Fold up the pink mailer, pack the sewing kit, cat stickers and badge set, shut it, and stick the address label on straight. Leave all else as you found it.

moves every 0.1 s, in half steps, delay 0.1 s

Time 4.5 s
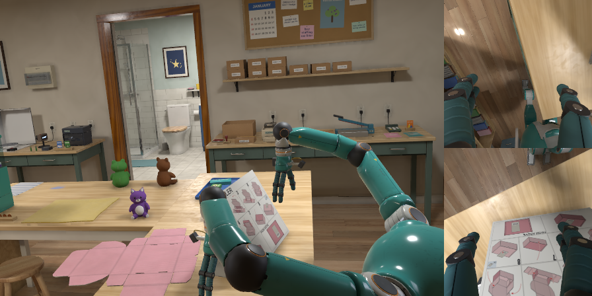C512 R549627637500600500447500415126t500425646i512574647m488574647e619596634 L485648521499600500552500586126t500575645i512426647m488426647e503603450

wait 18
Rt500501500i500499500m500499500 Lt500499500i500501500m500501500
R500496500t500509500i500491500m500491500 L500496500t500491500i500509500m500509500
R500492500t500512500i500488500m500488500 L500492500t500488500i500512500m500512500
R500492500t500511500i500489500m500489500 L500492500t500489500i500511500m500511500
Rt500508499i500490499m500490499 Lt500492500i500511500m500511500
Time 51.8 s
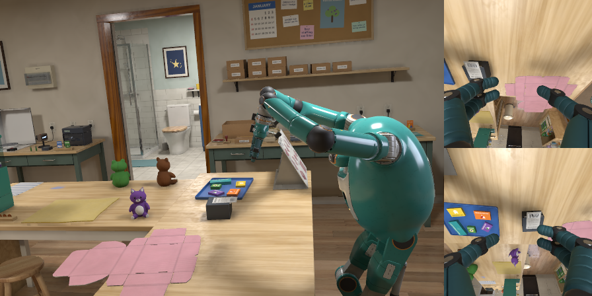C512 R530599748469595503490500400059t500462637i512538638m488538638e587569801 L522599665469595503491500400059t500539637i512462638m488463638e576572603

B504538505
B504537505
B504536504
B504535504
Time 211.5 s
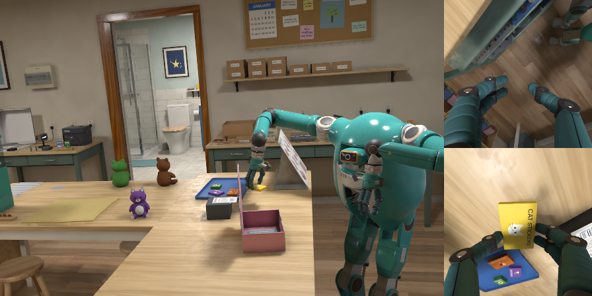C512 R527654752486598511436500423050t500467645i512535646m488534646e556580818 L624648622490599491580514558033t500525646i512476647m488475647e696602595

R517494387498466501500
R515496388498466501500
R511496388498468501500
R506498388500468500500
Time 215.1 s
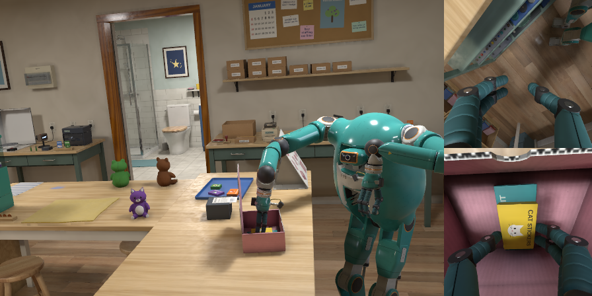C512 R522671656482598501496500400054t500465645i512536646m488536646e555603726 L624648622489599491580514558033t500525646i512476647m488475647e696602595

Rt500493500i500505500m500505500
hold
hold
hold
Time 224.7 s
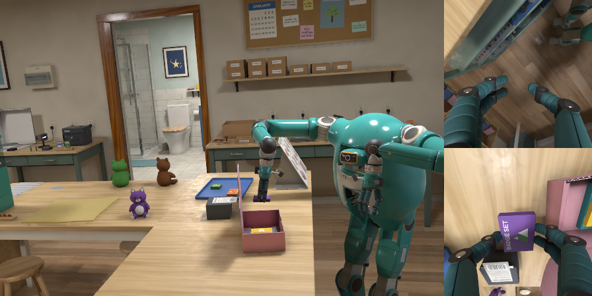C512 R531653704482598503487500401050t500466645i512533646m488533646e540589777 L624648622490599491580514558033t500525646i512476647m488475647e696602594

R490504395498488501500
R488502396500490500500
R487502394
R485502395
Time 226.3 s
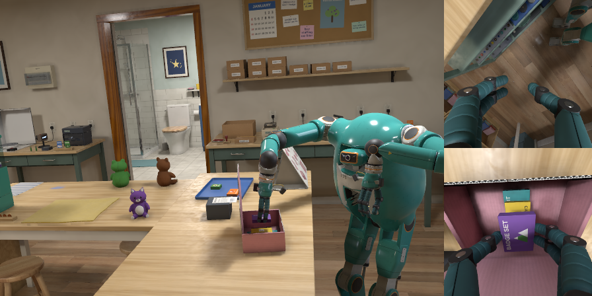C512 R525659656482598501496500400050t500466645i512533646m488533646e553597728 L624648622489599491580514558033t500525646i512476647m488475647e696602594

R500544500
R500518500
R500502500
hold
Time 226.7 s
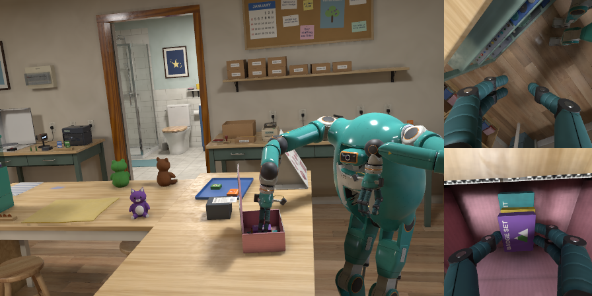C512 R525668656482598500496500400051t500466645i512533646m488533646e554601727 L624648622489599491580514558033t500525646i512476647m488475647e696602595

hold
Rt500506499i500495499m500495499
Rt500501500i500499500m500499500
Rt500499500i500501500m500501500
Rt500498500i500503500m500503500
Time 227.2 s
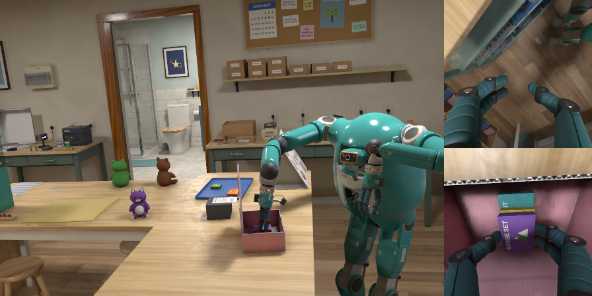C512 R525668656482598500496500400052t500465645i512534646m488534646e554601728 L624648622489599491580514558033t500525646i512476647m488475647e696602595

Rt500497500i500504500m500504500
Rt500493500i500507500m500507500
hold
hold
hold
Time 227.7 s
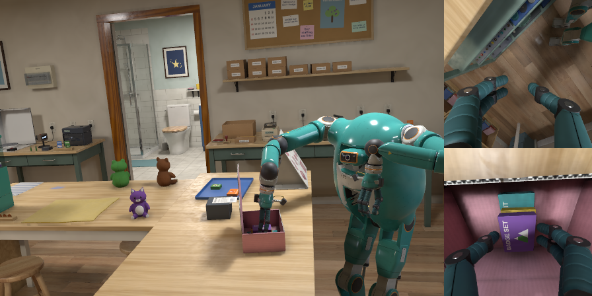C512 R525668656482598500496500400064t500459645i512540646m488540646e554601727 L624648622489599491580514558033t500525646i512476647m488475647e696602595

hold
R502482499
R504442500
R509418518
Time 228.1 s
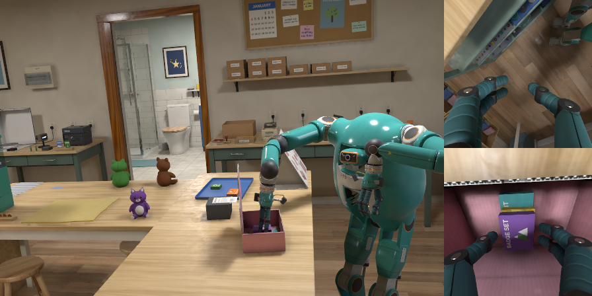C512 R525665656482598501496500400067t500457645i512541646m488541646e554601728 L624648622489599491580514558033t500525646i512476647m488475647e696602595

R515430551
R521454582e455466587
R525470598
R527480606
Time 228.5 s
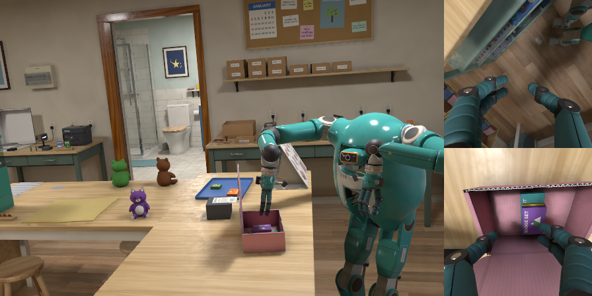C512 R529652668481598500496499400067t500457645i512541646m488541646e547592739 L624648622489599491580514558033t500525646i512476647m488475647e696602595

R527484606
R523488585
R512496544
R504500512
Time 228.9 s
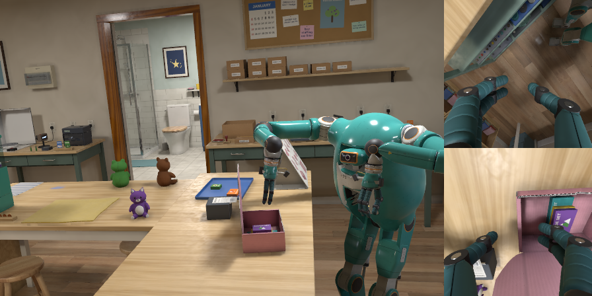C512 R534648688481598500496499400067t500457645i512541646m488541646e541589761 L624647622489599491580514558033t500525646i512476647m488475647e696602595

hold
hold
hold
hold
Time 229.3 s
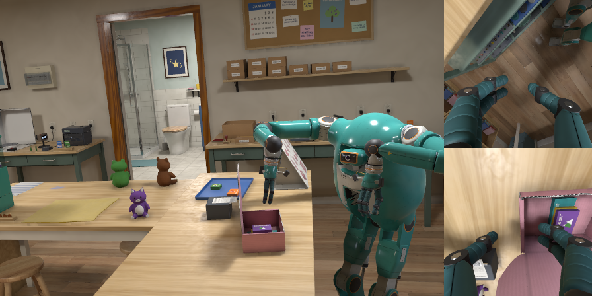C512 R534648688482598500496500400067t500457645i512541646m488541646e541589762 L624648622489599491580514558033t500525646i512476647m488475647e696602594

B501502497
B501505493
B502510487
B503514482
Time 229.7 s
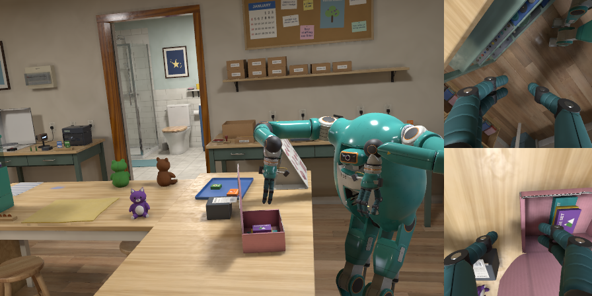C512 R534648689482598501495500400067t500457645i512541646m488541646e542589762 L623647622489599491581514557033t500525646i512476647m488475647e695602593

B505518477
B506521472
B507524467
B507527463
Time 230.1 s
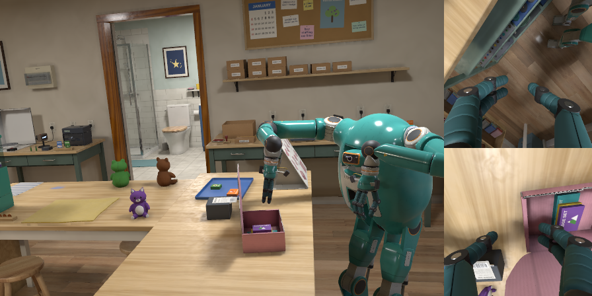C512 R534648690482598502487500401067t500457645i512541646m488541646e547589763 L618648617489599492585514550033t500525646i512476647m488475647e689602584

B508530459
B509532456
B510534453
B510536451
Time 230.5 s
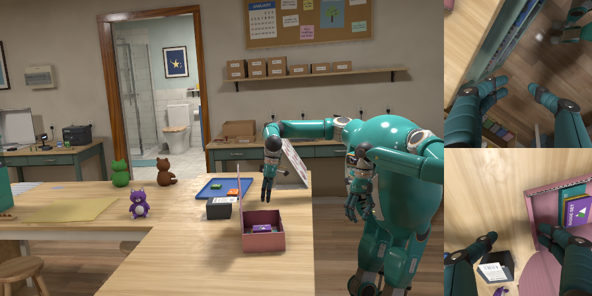C512 R535648694482598504475500403067t500457645i512541646m488541646e556589765 L609647610488599493591514539033t500525646i512476647m488475647e675602570

B511537449
B511538448
B511537448
B511537449
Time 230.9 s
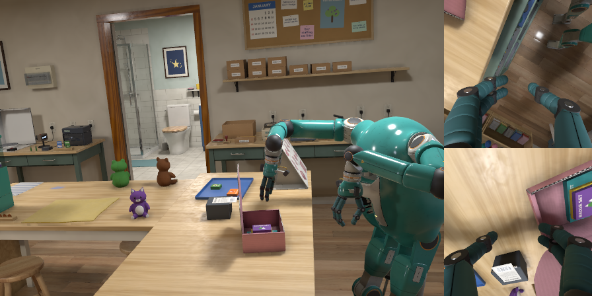C512 R536648698483598506462500408067t500457645i512541646m488541646e568589765 L598647605487599495595514527033t500525646i512476647m488475647e656602554

B511537449
B510537450
B510535452
B509532456
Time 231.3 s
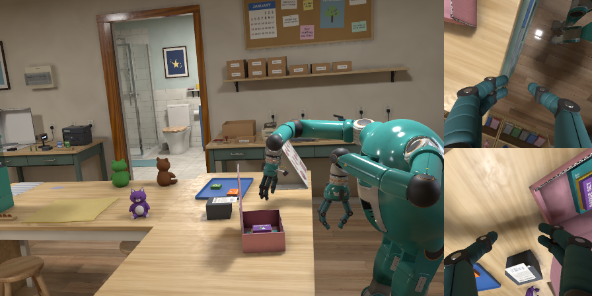C512 R538648702485598509446500416067t500457645i512541646m488541646e580589763 L583648600486599498599514510033t500525646i512476647m488475647e634602541

B508530459
B507528461
B507525466
B506522471
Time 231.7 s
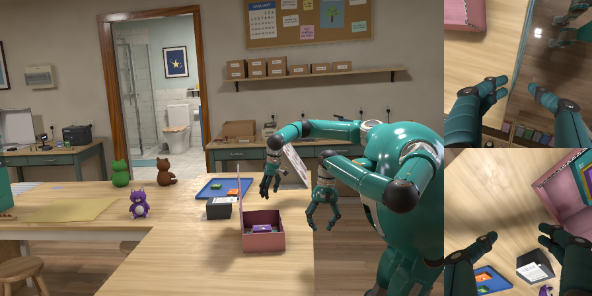C512 R540648705486598511437500423067t500457645i512541646m488541646e589589760 L572648598486599499599514498033t500525646i512476647m488475647e615602533

B505518476
B504514480
B502510486
B501506491
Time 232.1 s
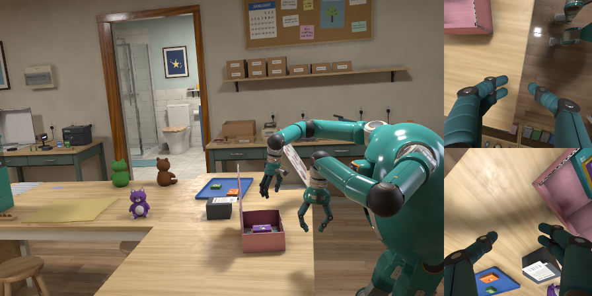C512 R541648706487598512431500427067t500457645i512541646m488541646e595589757 L565648597486599500599514491033t500525646i512476647m488475647e603602529

hold
hold
R498500501497500499500t500501500i500499500m500499500 L496496505
R494502494486506496500t500510500i500491500m500491500 L482478521501500506500
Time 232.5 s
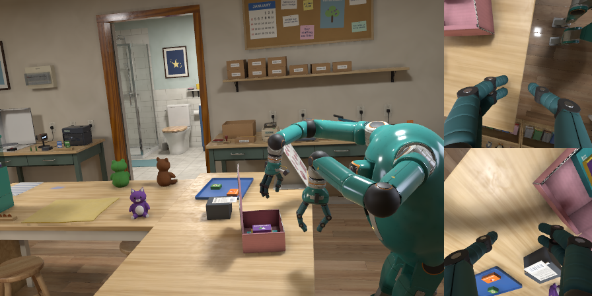C512 R541648706487598512431500428067t500457645i512541646m488541646e596589757 L565647597486599500599514490033t500525646i512476647m488475647e600602529

R488504486473512492500t500512500i500488500m500488500 L464460539502498512500
R485504485467512488500t500512500i500488500m500488500 L455450548501498515500
R485504485467512488500m500493500 L454448549501498515500e454476545
R487504484468514490500i500498500m500497500 L455448548501498515500e459462542
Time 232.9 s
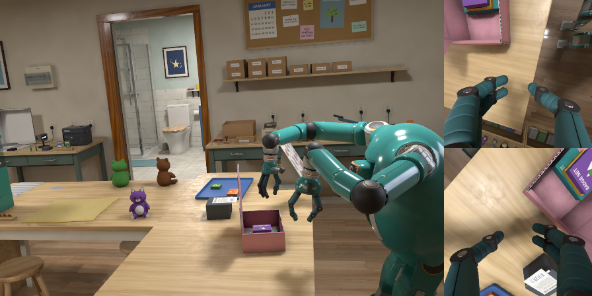C512 R539649703494600494425491434044t500469645i512530646m488530647e597592758 L557639606478597501597522491033t500525646i512476647m488475647e593602535

R489504483468514490500t500502500i500498500m500497500 L455448548501498515500e461468546
R487504484466512491500t500502500m500498500 L455448548502498517500e463472546
R487506484465512489500t500506499i500495499m500495499 L454448549502498517500e469460544
R487506484467514488500t500501500i500499500m500499500 L454450549501498515500e471460544
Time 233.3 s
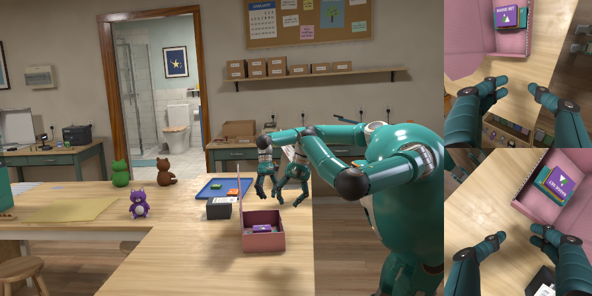C512 R537650699500595469418482445039t500472645i512528646m488527647e597597759 L547628616467594501594533493033t500525646i512476647m488475647e584594544

R484504483468514490500t500504499i500497499m500496499 L455448548501498515500
R486506482467512488500t500500501i500498501m500499501 L457450547501498515500
R488508481465512489500t500502500i500498500m500498500 L455448548502498517500
R487506484466514491500t500506498i500495499m500495499 L455448548502498517500
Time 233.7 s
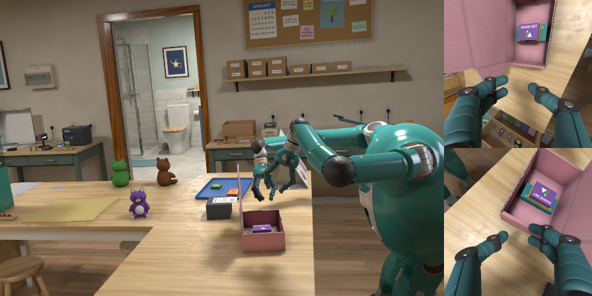C512 R534651695504585447412478459033t500475645i512525646m488524646e598604759 L537616627456590501590544495033t500525646i512476647m488475647e578587555

R487506484468514490500t500499500i500500501m500501500 L455450548502498517500
R488506481467514488500i500501501m500501501 L454452549502498517500
R489506483467512488500i500502501 L448456548501498515500
R489508483466512491500m500501500 L441466547501498511500
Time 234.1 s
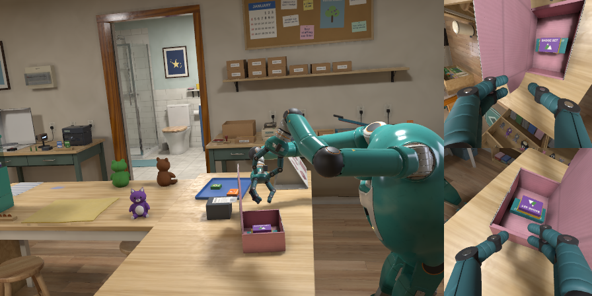C512 R531652691504571429407477472031t500476645i512524647m488523646e599612758 L528606636447585502585553496033t500525646i512476647m488475647e574583566

R486508482466514491500 L436474545
R488508481467514488500 L430484544
R488506481467514488500 L432492538
R488506481468514490500e507536487 L456498523
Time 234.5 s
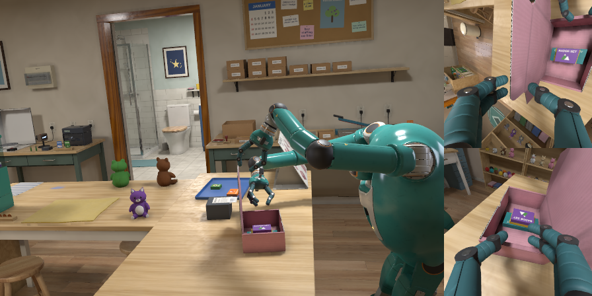C512 R529653687501551414403480487033t500474645i512524647m488524646e600622756 L514601645444583501583556497033t500525646i512476647m488475647e571579579

R489506483468512492500e506534486
R494504489481508494500
L501500497501500502500
hold
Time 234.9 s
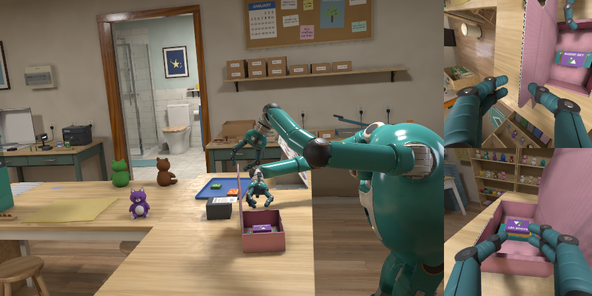C512 R527654683496532405401485499033t500474645i512524647m488524646e602629753 L508600648443582501582557497033t500525646i512476647m488475647e570579584

R499500503500500500500
hold
R500502500 L500504500
R501516497 L496522502
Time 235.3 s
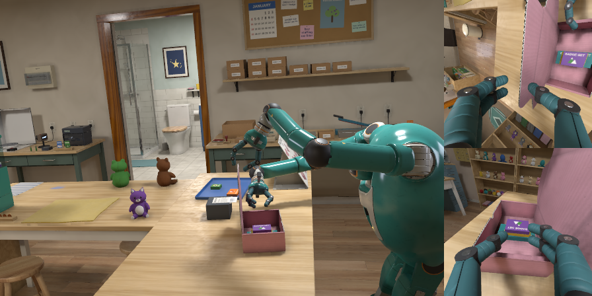C512 R526654684496532405401485499033t500474645i512524647m488524646e602629753 L508600648443582502582557497033t500525646i512476647m488475647e570579584

R502532499 L492542502
R500540500 L489552501e496522493
R500536500 L489548501
R502522499 L494528501
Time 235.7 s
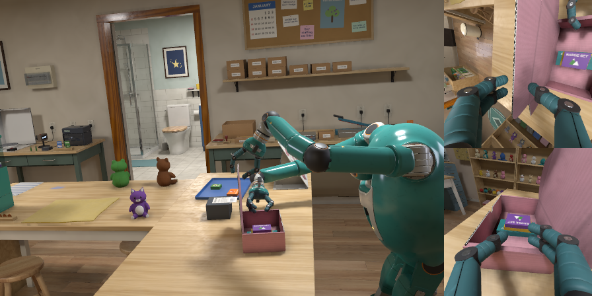C512 R526660683496531405401485499033t500474645i512524647m488524646e602631751 L506609649443582501582557497033t500525646i512476647m488475647e569583583

hold
R501516502 L498502501
Rt500499501
hold
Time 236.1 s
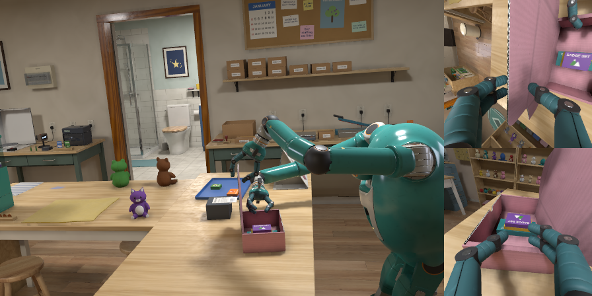C512 R527660683496531405401485499033t500475645i512524647m488525646e602632751 L506612649443582502582557497033t500525646i512476647m488475647e569585583

hold
L498496501
Rt500498501 L496496502
Rm500499501 L496496502
hold
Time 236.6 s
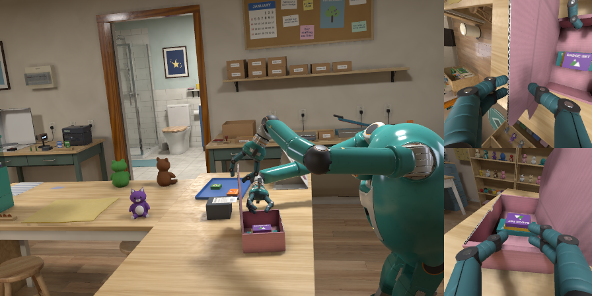C512 R527660683496532405401485499033t500475646i512524647m488525646e601632751 L506611649443582502582557497033t500525646i512476647m488475647e569584583

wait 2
Lt500495500i500505500m500505500
Rm500498499
Lt500495500i500505500m500505500
Lt500495500i500505500m500505500
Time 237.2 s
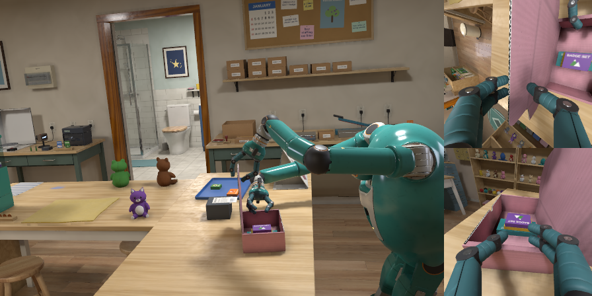C512 R526660683496532405401485499033t500475646i512524647m488525647e601632751 L506611649443582502582557497026t500522646i512479647m488478647e569584583

Rt500498500 Lt500495500i500505500m500505500
Lt500495500i500505500m500505500
Lt500495500i500505500m500505500
Lt500495500i500505500m500505500
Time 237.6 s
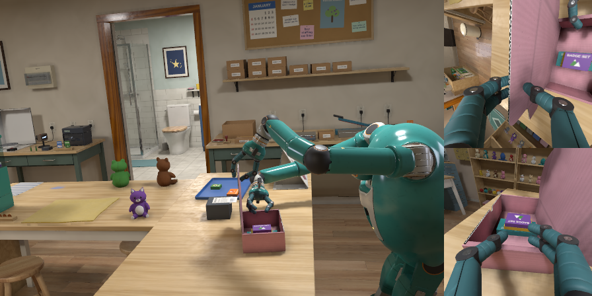C512 R526660683496532405401485499033t500474646i512524647m488524647e601632751 L506611649443582502582557497015t500516645i512484647m488484647e569584583

Lt500495500i500505500m500505500
Rt500499500 Lt500495500i500505500m500506500
Lt500495500i500505500m500506500
Lt500500499i500503500m500503500
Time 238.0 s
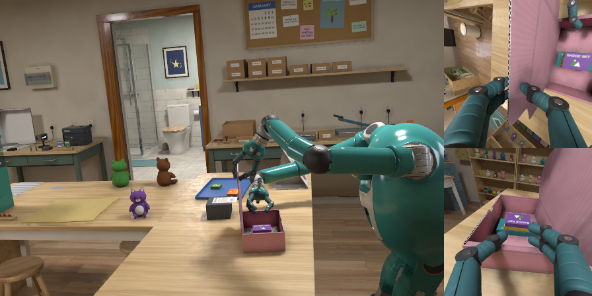C512 R526660683496532405401485499033t500474645i512524647m488524647e601632751 L506611649443582502582557497005t500511646i512489647m488489647e569584583

Lt500495498i500504498m500504498
Lt500490495i500507496m500507496
Lt500486493i500509495m500509495
hold
L500502500500500509500t500487494i500509496m500509496
L504502500500500525500
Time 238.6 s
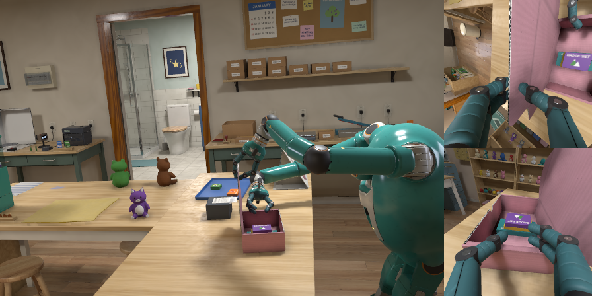C512 R526660683496532405401485499033t500475645i512524647m488524647e602632751 L506611649443582502582557497000t500509645i512492646m488492646e569584583

L508504498501500536500t500488495
L510504497503500539500
L511506499503500539500
Rt500498501 L511508499501500540500
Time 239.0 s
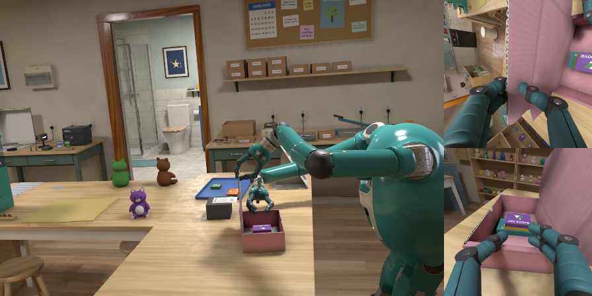C512 R526660683496532405401485499033t500475645i512524647m488524647e602632751 L507611649426567502567574498001t500509645i512491647m488491647e570588577

L515510499500500538500
L521514498503500539500t500489495i500512495m500512495
L526522498503500539500e502528487
L527532499501500540500e502534495
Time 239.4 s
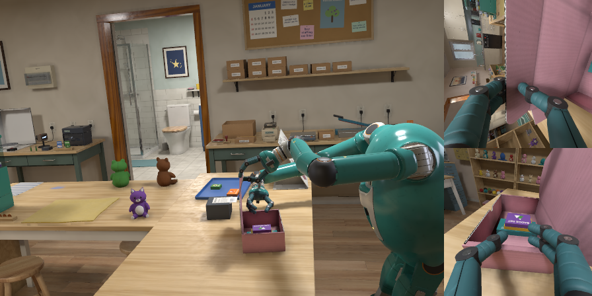C512 R526660683496532405401485499033t500474646i512524647m488524647e602632751 L511612649410543503543590498002t500508644i512489647m488489647e571593573

L524542499500500538500e503546501
L518552500502500538500e503554505
L511558499502500538500t500494498i500514494m500514494e503556510
L504560498499498537500t500497499i500515493m500516493e502558512
